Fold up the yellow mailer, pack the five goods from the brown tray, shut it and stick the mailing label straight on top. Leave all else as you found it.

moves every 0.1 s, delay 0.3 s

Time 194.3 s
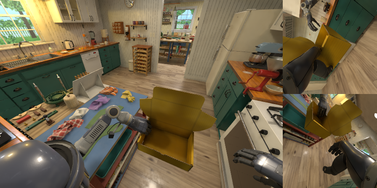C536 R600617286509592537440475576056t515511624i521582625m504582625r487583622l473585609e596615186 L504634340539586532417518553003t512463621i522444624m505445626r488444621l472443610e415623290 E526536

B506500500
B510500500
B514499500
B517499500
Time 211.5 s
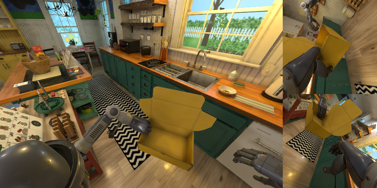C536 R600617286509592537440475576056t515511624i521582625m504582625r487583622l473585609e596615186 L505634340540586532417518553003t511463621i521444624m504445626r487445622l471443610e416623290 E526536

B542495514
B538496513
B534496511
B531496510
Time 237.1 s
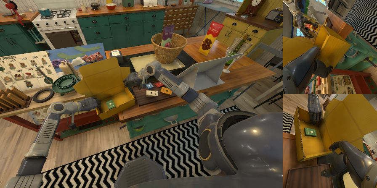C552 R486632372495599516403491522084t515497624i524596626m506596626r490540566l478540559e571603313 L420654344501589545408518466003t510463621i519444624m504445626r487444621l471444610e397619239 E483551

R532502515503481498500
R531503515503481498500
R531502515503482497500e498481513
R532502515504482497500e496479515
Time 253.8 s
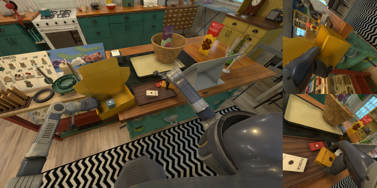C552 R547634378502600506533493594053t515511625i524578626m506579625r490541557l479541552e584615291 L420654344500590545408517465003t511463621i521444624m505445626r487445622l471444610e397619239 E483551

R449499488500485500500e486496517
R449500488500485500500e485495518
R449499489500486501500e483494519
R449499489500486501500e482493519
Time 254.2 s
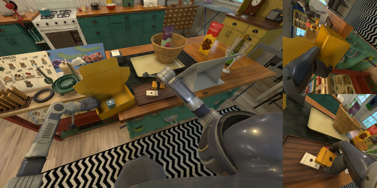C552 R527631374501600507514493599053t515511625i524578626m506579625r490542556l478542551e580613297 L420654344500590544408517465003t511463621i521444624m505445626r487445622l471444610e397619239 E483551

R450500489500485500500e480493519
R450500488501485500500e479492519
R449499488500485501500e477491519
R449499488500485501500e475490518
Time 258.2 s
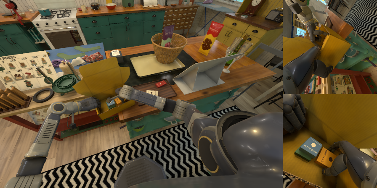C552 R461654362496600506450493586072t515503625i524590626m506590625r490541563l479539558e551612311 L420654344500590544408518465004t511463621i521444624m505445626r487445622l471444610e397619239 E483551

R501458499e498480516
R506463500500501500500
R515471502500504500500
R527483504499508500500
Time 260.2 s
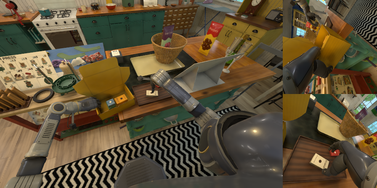C552 R520634373500600507506493600072t515503625i524590626m506590625r490541566l479539559e577614299 L420654344500590544408518465003t511463621i521444624m505445626r487445622l471444610e397619239 E483551

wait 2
R501515499t500501500m500499500
R503529500t500507500i500497500m500496500r500500499l500500499
R504532501t500501500i499500500m500499500r500500501l501500500
R503530501t500507500i500496500m500496500r500500499l500500499e500506491 Ll502502499
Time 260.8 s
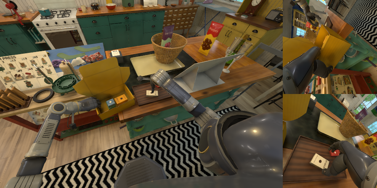C552 R520634373500600507506493600072t515503625i524590626m506590625r490541566l479539559e577614299 L420654344500590544408517465004t511463621i521444624m505445626r487445622l471444610e397619239 E483551

R502525501t500499500i500498500m500499500r500500501l500500501
R501519501t500505500m500497500r500499500l499500500
R500517500t500498500m500501500r500500501l500500501
R501515499
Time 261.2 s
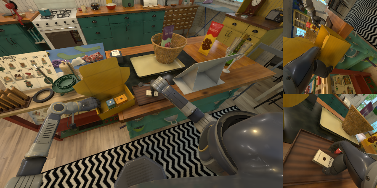C552 R521649374500600506506494600063t515509625i524587626m506587625r490541565l479539559e577619292 L420654344500590544408517465003t511463621i521444624m505445626r487445622l472444609e397619239 E483551

R501509499m500501500
hold
R500502499
hold
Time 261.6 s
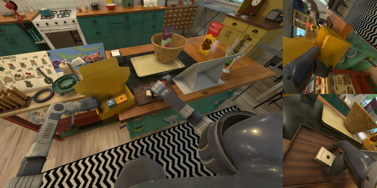C552 R521655375500600507506493600065t515507625i524587626m506587625r490540566l478539560e576621290 L420654344500590544408518465003t511463621i521444624m505445626r487445622l472444609e397619239 E483551

Rt500503500i500497500m500496500
Rt500504500i500496500m500495500 Ll500501500
Ri500496500m500495500
Rt500504500i500496500m500495500
Ri500495500m500495500 Ll501503499
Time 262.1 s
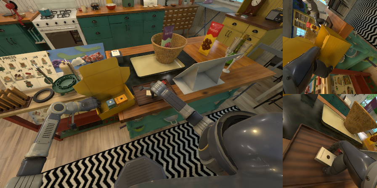C551 R521655375500600506506494600063t515507625i524585626m506585625r490540566l479539560e576620291 L420654344500590545408518465003t511463621i521444624m505445626r487445622l472444609e397619239 E483551

Rt500504500m500495500
Rt500505500i500495500m500495500
Ri500495500m500495500
Ri500494500m500495500
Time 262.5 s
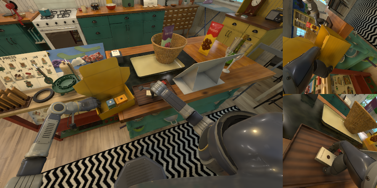C551 R521655375500600506506494600055t515509624i524579626m506578625r490540566l479539560e576620291 L420654345500590545408518465004t511463621i521444624m505445626r487445622l471444610e397619239 E483551

Rt501505500i500494500m500495500
Rt501505500i500494500m500495500
Rt501504500i500498500m500499500
Rt501511499i499496499m500496498r500500498l500500498
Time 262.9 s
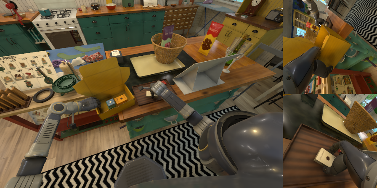C551 R521655375500600506506494600048t514510624i524573626m506573626r490540566l479539560e576620291 L420654345500590545408518465004t511463621i521444624m505445626r487445622l471444610e397619239 E483551

Rt501518498i499493498m500494497r500500497l501500497
Rt501520498i499492498m500493498
Rt501521497i499490498m500491498r500500497l501501497
R501499499r500500497
R501485498l500500498
R500468498r500500497l500500498e505489514
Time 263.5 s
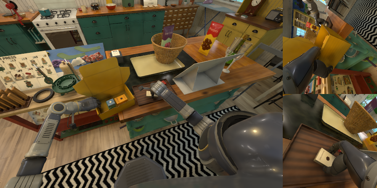C551 R521655375500600506506494600045t515511624i523572625m507572625r490540563l479539557e576620291 L420654345500590545408518465004t511463621i521444624m505445626r487445622l471444610e397619239 E483551

R500461497e506485519
R499462495r500501497l500501498e503485519
R493467495500498500500e500486519
R484473494500495500500r500501498l500501498
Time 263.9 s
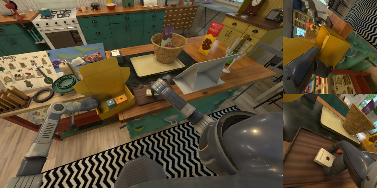C552 R521648374500600507506493600045t514512624i524572626m507572625r490540561l479540555e577619292 L420654344500590544408517465004t511463621i521444624m505445626r487445622l472444610e397619239 E483551

R470484492500492500500
R457493490500488500500r499501498l500501498
R451499489500486500500e481491520
R450499489500486500500e480489521
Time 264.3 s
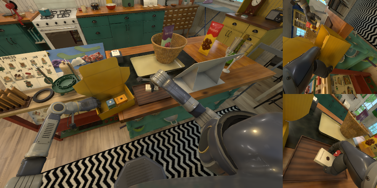C552 R516632372499600507501493600045t514512624i524572626m507572625r491541557l479541552e575613302 L420654344500590544408517465004t511463621i521444624m505445626r487445622l472444610e397619239 E483551

R450500488500486500500e478490520
R450499488501486500500e476490518 Ll500502500
R451499488500486501500e474490517
R451499489500486501500e473489516
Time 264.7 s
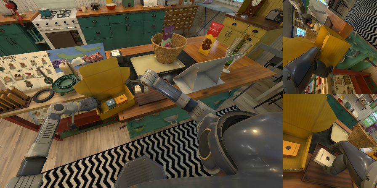C552 R496631369499600506483494598045t514512624i524572626m507572625r490542556l478542551e569610308 L420654344500590544408517465004t511463621i521444624m505445626r487445622l472444610e397619239 E483551

R453501489500486501500e472490514
R457504490501488501500e474492510
R472515493501492501500e484499503
R488527496500496500500
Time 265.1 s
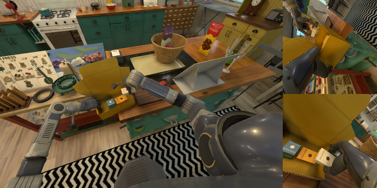C552 R474631364497600506462494592045t514512624i524572626m507572625r490542556l478542551e558606315 L420654344500590545408518465004t511463621i521444624m505445626r487445622l471444610e397619239 E483551

R498533499
R501533500
R502526499
R502518499
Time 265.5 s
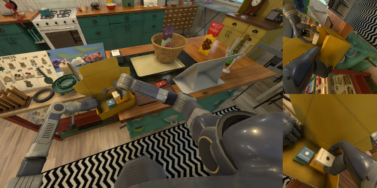C552 R460639362497600505450494586045t514512624i524572626m507572626r490542556l478542551e551607316 L421654344500589545408518465004t511463621i521444624m505445626r487445622l471444610e397619239 E483551

R502509499
R501503499
hold
hold
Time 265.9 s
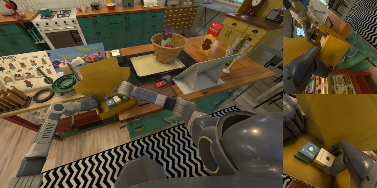C552 R460649362497600505450494586045t514512624i524572626m507572626r490542556l478542551e551611313 L420654344500589545408518465004t511463621i521444624m505445626r487445622l471444610e397619239 E483551

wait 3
Rt502519498m499490497r500501500
R502500499
hold
R501500500
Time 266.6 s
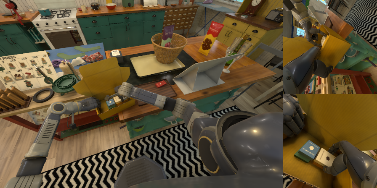C552 R460649362496600506450493586045t514512624i524572626m507572625r490542556l478542551e551611313 L420654344500589545408518465004t511463621i521444624m505445626r487445622l471444610e397619239 E483551

hold
Rt501510499i500495499m500496499
Rt499500500i500500501m500500501
Rt500499500i500502500m500502500
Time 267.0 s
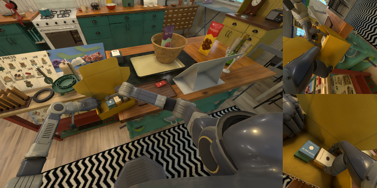C552 R461649362496600506450493586045t515512624i523572626m506571625r490543556l478542551e551611313 L420654344500589545408518465004t511463621i521444624m505445626r487445622l471444610e397619239 E483551

Rt500498500i500503500m500503500
Rt500497500i500504499m500504499
Rt500493500i500511500m500511500r500499502l500499501 Ll502502499
R501501499i500511500m500512500r500497503l501497503
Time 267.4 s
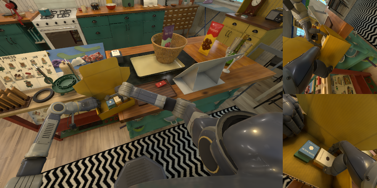C552 R460649362496600506450493586049t515509624i524574626m506573626r490543556l478542551e551611313 L420654344500589545408518465004t511463621i521444624m505445626r487445622l471444610e397619239 E483551

Rt500498500m500509500r500498506l501498505
Rt500503500r500499504
Rr500500503l500500502
Rr500500502l500500503
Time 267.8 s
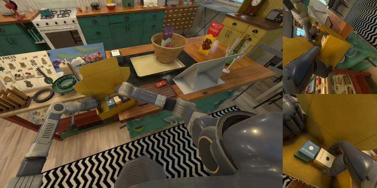C552 R460649362496600506450493586067t515503624i524585626m506585626r490540559l479539554e551611313 L420654344500589545408518465004t511463621i521444624m505445626r487445622l472444610e397619239 E483551

Rr500500502
R501489499t500501500r500500502l500500503e501492506
R501470499r500500502e500485512
R504459501r500500502e500483514
R508461502r500500502l501500501e503484513
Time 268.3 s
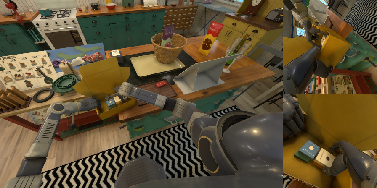C552 R461649362497600505450494587064t515507624i524586626m506586626r490540563l478539558e551610313 L420654344500590545408518465004t511463621i521444624m505445626r487445622l472444610e397619239 E483551

R520472508e512488507
R534488515e524496499
R545498519e531501493 Lr501503499l500502499
R549502520e533503489
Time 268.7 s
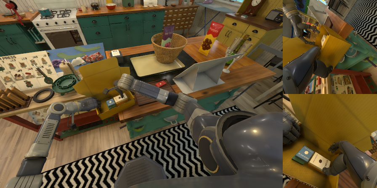C552 R462634362496600506450493587064t515507624i524586626m506586626r490540565l478539559e552605317 L420654344500589545408518465004t511463621i521444624m505445626r487445622l472444610e397619239 E483551

R550503522e531502488
R550504522e529500488
R549504521e527499488
R549503521e524498489
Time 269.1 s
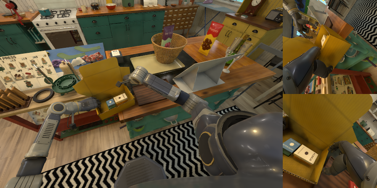C552 R483631371496600506450493586064t515507624i524586626m506586626r490540566l479539560e568606312 L420654344500590545408518465004t511463621i521444624m505445626r488445622l471444609e397619239 E483551

R549503522e521497490
R549503522e519495492
R549503521e517494493
R550503521e515493494
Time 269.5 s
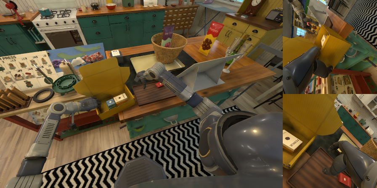C552 R505632381496600506450493586064t515507624i524586626m506586626r490540566l479539560e579606306 L420654344500590545408518465004t511463621i521444624m505445626r488445622l471444609e397619239 E483551

R549503522e513492497
R549503521e511491499
R538502516e507492500
R517501507e503495501
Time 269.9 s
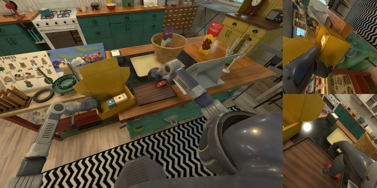C552 R527633391496600505450493586064t515507624i524586626m506586626r490540566l479539560e586604303 L420654344500590545408518465004t511463621i521444624m505445626r488445622l471444609e397619239 E483551

R503501500
hold
hold
hold
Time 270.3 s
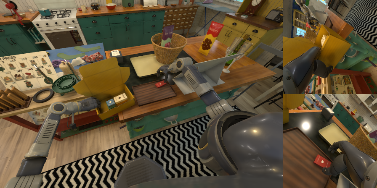C552 R539634396496600505450493586064t515507624i524586626m506586626r490540566l479539560e587602302 L420654344500590545408517465004t511463621i521444624m505445626r488445622l471444609e397619239 E483551

hold
R499501499
hold
hold
hold
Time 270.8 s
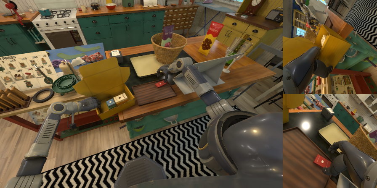C552 R539634396496600506450493586064t515507624i524586626m506586626r490540566l479539560e587602303 L420654344500590545408518465004t511463621i521444624m505445626r488445622l471444609e397619239 E483551

R499514499t500502500m500498500
R499528500t500508500i500497500m500496499r500500498l500500499
R499532501t500503500i500499500m500498500r500500499l500499500
R499529502t500509499i500495499m500495499r500500498l500500498
R499524501t500497500i500500499m500501500r500500501l500500501
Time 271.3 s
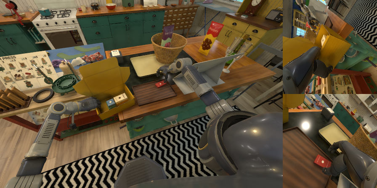C552 R539639396496600505450493586062t515508624i524586626m506585626r490540566l479539560e586605302 L420654344500590545408518465003t511463621i521444624m505445626r488445622l471444609e397619239 E483551

R499520500i500501500
R499517499l500500501e498501500
R499515499
R500509499
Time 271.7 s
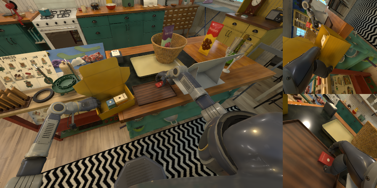C552 R539649397496600505450494586052t515515624i524582625m506582625r490540564l479539558e583608301 L420654344500590545408518465003t511463621i521444624m505445626r488445622l471444609e397619239 E483551

R500503499
hold
hold
Rt500506500i500495500m500495500
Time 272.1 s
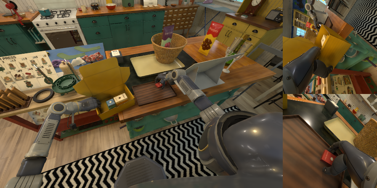C551 R538655398496600506450493587060t515509624i524584626m506584625r490540566l478539560e582609301 L420654344500590545408518465004t511463621i521444624m505445626r488445622l471444609e397619239 E483551

hold
Ri500495500m500495500
Ri500495500m500495500
Ri500495500m500495500
Rt500501500i500495500m500495500
